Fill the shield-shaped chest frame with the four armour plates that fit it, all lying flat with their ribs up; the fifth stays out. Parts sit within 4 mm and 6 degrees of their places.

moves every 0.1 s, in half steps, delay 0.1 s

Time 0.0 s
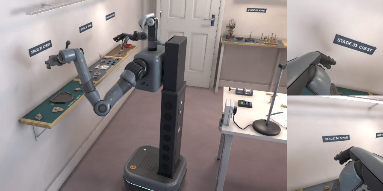C527 R451650777426564477445463575096t517487622i529606624m506607625r482607621e570685772 L370641638501557582600497501096t517513622i529394624m506393625r482393621e441692582

hold
Lm500502500
Lm500519499r501511502
Lm500544486r504542495
Li500501500m500556464r505563468
Lm500543457r504553450
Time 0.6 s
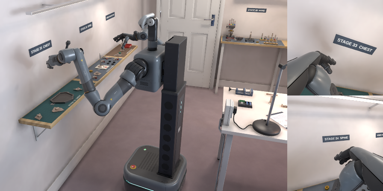C527 R451650777426564477445463575096t517487622i529606624m506607625r482607621e570685772 L370641638501557582600497501086t517513622i529394624m506425618r485421621e441692582

Lm500520468r501526456
hold
Lm500502494r500501492
Li500501501m500500495r500499494
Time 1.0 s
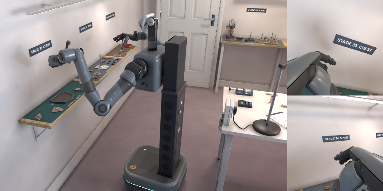C527 R451650777426564477445463575096t517487622i529606624m506607625r482607621e570685772 L370641638501557582600497501070t517513622i529395624m506457579r487461571e441692582

L499502498500498500500t500494502i499511502
L496506493499494498500t500489502i498517502
L495512485496486497500t500488501i499514500
L491520478494480496500t500488500i499509499
